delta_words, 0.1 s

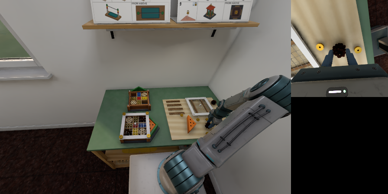R 501 716 399, -1 100 1, -21 0 -98, 38. Base. Camera 772, 0 72 70, 100 0 0

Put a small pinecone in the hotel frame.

R left 9 up 24 away 3 cw 2 close 10 B500500500
